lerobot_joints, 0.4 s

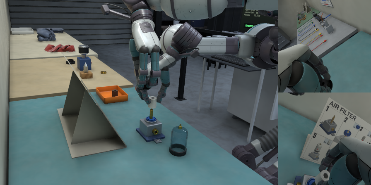R joints 123 10 -76 94 51 -97 77, 773 187 954, 1 0 -100, 100 0 1, 22, tips 21 35 153, 34 76 155, 9 78 154. L joints 163 31 -129 73 97 -109 129, 846 369 1081, 0 0 -100, 24 -97 0, 16, tips 21 -40 153, 33 -74 154, 9 -79 153. Torso joints 283. Camera 966 1044 1293, -15 -93 -34, -99 15 4
{"right_j1.pos": 123.1, "right_j2.pos": 9.7, "right_j3.pos": -76.2, "right_j4.pos": 94.3, "right_j5.pos": 50.6, "right_j6.pos": -97.2, "right_j7.pos": 77.0, "right_grip.pos": 18, "right_thumb_x.pos": 21.4, "right_thumb_y.pos": 34.8, "right_thumb_z.pos": 153.0, "right_index_x.pos": 33.6, "right_index_y.pos": 76.1, "right_index_z.pos": 154.8, "right_middle_x.pos": 9.4, "right_middle_y.pos": 77.5, "right_middle_z.pos": 154.4, "left_j1.pos": 162.9, "left_j2.pos": 31.3, "left_j3.pos": -129.2, "left_j4.pos": 72.6, "left_j5.pos": 96.6, "left_j6.pos": -108.8, "left_j7.pos": 129.0, "left_grip.pos": 13, "left_thumb_x.pos": 20.5, "left_thumb_y.pos": -40.1, "left_thumb_z.pos": 152.9, "left_index_x.pos": 33.0, "left_index_y.pos": -73.7, "left_index_z.pos": 154.1, "left_middle_x.pos": 8.6, "left_middle_y.pos": -78.6, "left_middle_z.pos": 152.8, "t1.pos": 283.3}

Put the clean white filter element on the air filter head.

{"right_j1.pos": 121.3, "right_j2.pos": 10.1, "right_j3.pos": -77.8, "right_j4.pos": 94.9, "right_j5.pos": 49.0, "right_j6.pos": -95.7, "right_j7.pos": 78.1, "right_grip.pos": 5, "right_thumb_x.pos": 22.3, "right_thumb_y.pos": 45.1, "right_thumb_z.pos": 150.8, "right_index_x.pos": 32.7, "right_index_y.pos": 70.7, "right_index_z.pos": 152.6, "right_middle_x.pos": 9.2, "right_middle_y.pos": 72.6, "right_middle_z.pos": 152.4, "left_j1.pos": 162.9, "left_j2.pos": 31.3, "left_j3.pos": -129.2, "left_j4.pos": 72.6, "left_j5.pos": 96.6, "left_j6.pos": -108.8, "left_j7.pos": 129.0, "left_grip.pos": 1, "left_thumb_x.pos": 21.5, "left_thumb_y.pos": -54.0, "left_thumb_z.pos": 149.0, "left_index_x.pos": 32.3, "left_index_y.pos": -66.7, "left_index_z.pos": 152.2, "left_middle_x.pos": 8.5, "left_middle_y.pos": -72.4, "left_middle_z.pos": 151.2, "t1.pos": 283.6}
